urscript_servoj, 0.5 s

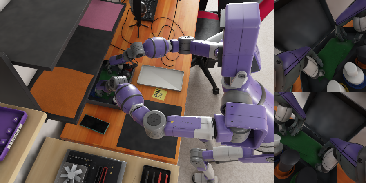R joints 93 35 -51 81 -141 57 -152, 716 -176 27, 19 4 -98, 97 17 19, 27, tips 15 26 124, 21 68 125, 4 68 125, -13 68 121. L joints 117 11 -88 59 59 -52 41, 719 -20 25, 4 -4 -100, -96 29 -5, 12, tips 15 -34 124, 21 -60 125, 4 -60 125, -13 -60 121. Torso joints 259. Base. Camera 363 683 1128, 14 -56 -82, -97 -23 -1
servoj([1.6185, 0.6065, -0.8949, 1.4092, -2.4578, 1.0028, -2.6568]) # right
rq_move(184) # right
set_thumb([0.015, 0.026, 0.124]) # right
set_index([0.021, 0.068, 0.125]) # right
set_middle([0.004, 0.068, 0.125]) # right
set_ring([-0.013, 0.068, 0.121]) # right
servoj([2.0490, 0.2005, -1.5446, 1.0355, 1.0299, -0.9028, 0.7102]) # left
rq_move(224) # left
set_thumb([0.015, -0.034, 0.124]) # left
set_index([0.021, -0.060, 0.125]) # left
set_middle([0.004, -0.060, 0.125]) # left
set_ring([-0.013, -0.060, 0.121]) # left
set_torso([0.259])
set_base([0.000, 0.000, 0.0000])

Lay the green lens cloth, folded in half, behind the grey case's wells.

set_index([0.020, 0.067, 0.125]) # right
set_ring([-0.013, 0.068, 0.122]) # right
servoj([2.0460, 0.2119, -1.5408, 1.0362, 1.0343, -0.8990, 0.6972]) # left
rq_move(223) # left
set_middle([0.004, -0.061, 0.125]) # left
